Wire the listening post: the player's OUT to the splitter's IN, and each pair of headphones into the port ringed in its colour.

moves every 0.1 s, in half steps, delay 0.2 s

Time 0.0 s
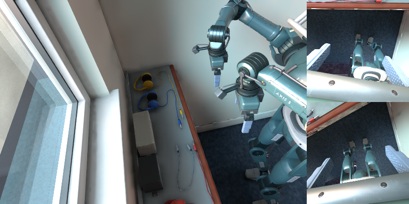C548 R540680433501600500507500600110e573637499 L548660359499600500506500600110e594622302

hold
R500500498
R503500495496500499500
R507502487493502496500
R509502480487502495500e501502504
R513502470481502493500e502502507
R520500462476504490500e502506509
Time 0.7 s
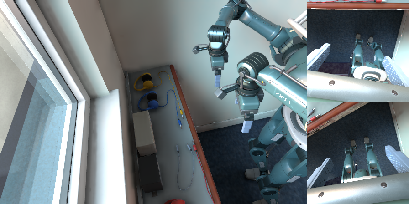C548 R541681431503600496508504600110e573637499 L548660359499600500506500600110e594622302

R523498454472508487500e500508508
R527494447467510484500e502508511
R531486442462512480500e501510513
R533476438458514478500e501514515
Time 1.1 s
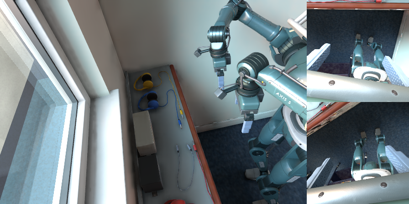C548 R545680422510597476513522597110e574639501 L548660359499600500506500600110e594622302

R532466434455516475500e503514515
R531456431452520470500e503514515
R527444432451526465500e502516517
R519432439448530459500e504518519
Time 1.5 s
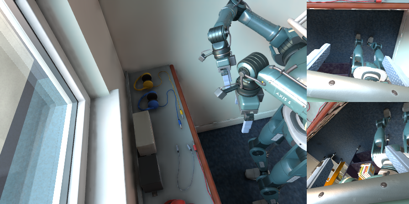C548 R552674407521581445531548582110e574642504 L548660359499600500506500600110e594622302

R509422447447532454500e506518520
R494414455448536450500e506518520
R477408466449540447500e505522522
R462408478451544441500e506520520
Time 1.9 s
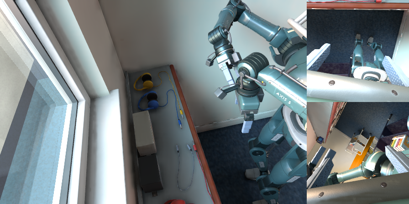C548 R555658394524545414564559549110e575645508 L548660359499600500506500600110e594622302

R442414494452546435500e507520520
R423424510455548430500e509520523
R407438527457550424500e509520521
R397458543458552420500e511518521
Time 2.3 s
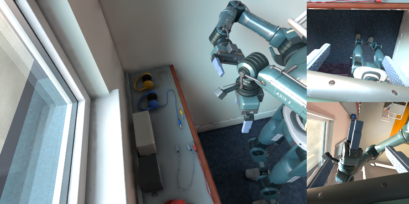C548 R545639391502503400595530503110e577649513 L548660359499600500506500600110e594622302

R389480560460554416500
R386502573461554413500
R392526583461554413500
R401550593464554411500
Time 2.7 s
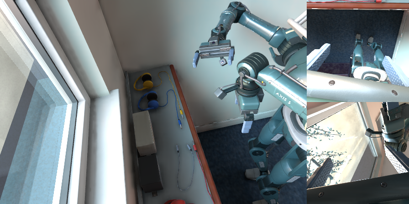C548 R522632402458485411587465465110e579653517 L548660359499600500506500600110e594622302

R419570598466554412500e514510518
R439586600468554412500e513510515
R460598597469552414500e513510515
R483604595473552417500e513508513
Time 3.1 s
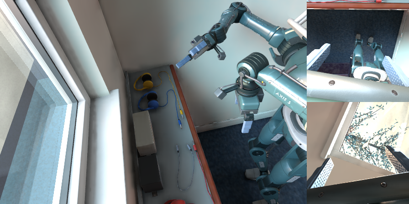C548 R502645423422506438526413459110e582655521 L548660359499600500506500600110e594622302

R507608590476552420500e513508513
R527606583481550424500e511510513
R546600575487548427500
R560592568490544432500
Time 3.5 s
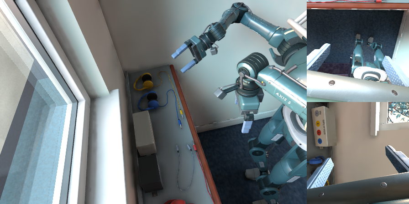C548 R502670445421553468449415486110e586657524 L548660359499600500506500600110e594622302

R569578562493540437500
R575566555496538439500
R577552547501534445500
R578542542502528449500e507506506
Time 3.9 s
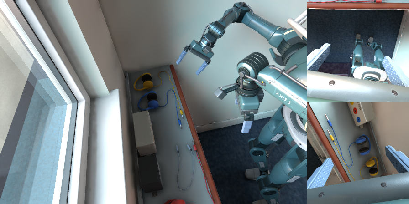C548 R517688459448584485415450513110e589658527 L548660359499600500506500600110e594622302

R575532537504524456500e506512508
R568524533505522460500
R561516529506518466500
R552512525505514470500
